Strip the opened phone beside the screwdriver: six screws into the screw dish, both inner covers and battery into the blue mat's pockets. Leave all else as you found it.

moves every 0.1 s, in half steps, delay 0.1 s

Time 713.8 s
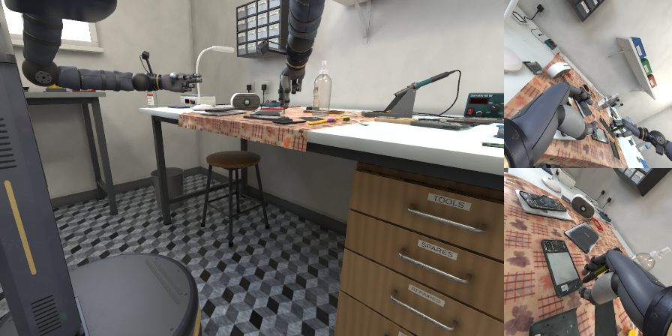C517 R526508472499598517502483598023t515528624i524565625m506566625r490540566l479539559e518444364 L441486520585500447447500415035t515478624i524428625m506428625r490460566l478461559e330483471

R495520497497556501500e474552493
R497520498497564501500e464566501
R498520499497570501500e459570519
R500518500497578501500e456566536
R499518502499584502500e453562555
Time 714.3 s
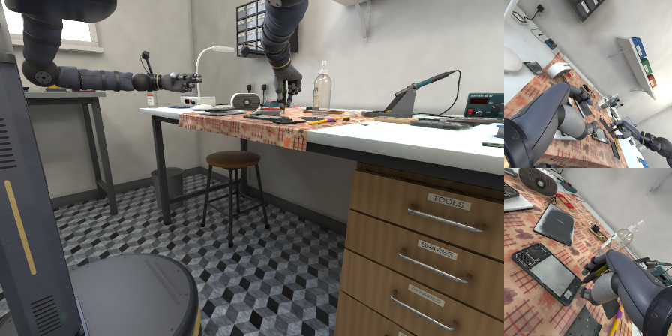C517 R525508472507598516553483583023t515528624i524565625m506566625r490540566l479539559e511457364 L441486519585500447447500415035t515478624i524428625m506428625r490460566l478461559e330483471

R496518502499584502500e453554570
R496518502497584501500e451544583
R499518502497584501500e449534593
R499518502497576501500e454522587
R499518502497560501500e462512573
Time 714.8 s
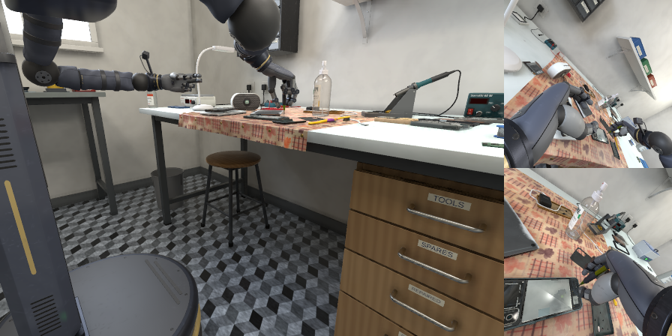C517 R525508473516598507596483521023t515528624i524565625m506566625r490540566l479539559e499469383 L441486520585500447447500415035t515478624i524428625m506428625r490460566l478461559e330483471

R500518500497540501500
hold
R499518497496506502500
hold
hold
